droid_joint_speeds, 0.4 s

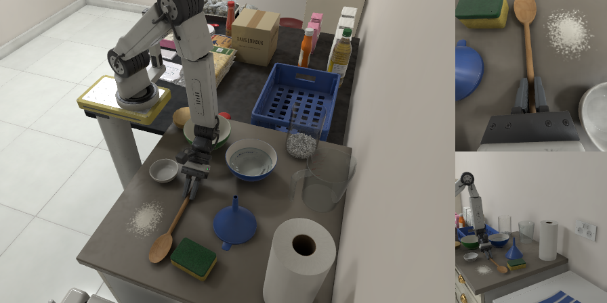R joints 17 42 135 -104 49 -4, 380 -228 14, 0 -77 -64, -100 0 0, 11. Camera 669 -714 769, -23 65 -72, 94 33 0

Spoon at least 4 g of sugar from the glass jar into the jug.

[-0.01, -0.15, 0.03, 0.11, -0.01, -0.16, 1.00]
